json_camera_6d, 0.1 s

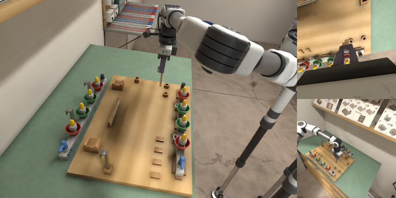R 57 -129 901, -11 76 65, 14 -63 76, 15. Base. Camera 652, 9 -76 -64
{"arm": {"position": [0.057, -0.129, 0.901], "rotation": [-0.984, -0.174, 0.038, 0.141, -0.631, 0.763], "gripper": 0.015}, "base": [0.000, 0.000, 0.000]}

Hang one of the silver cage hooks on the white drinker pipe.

{"arm": {"position": [0.095, -0.098, 0.874], "rotation": [-0.984, -0.174, 0.039, 0.142, -0.631, 0.762], "gripper": 0.008}, "base": [0.000, 0.000, 0.000]}
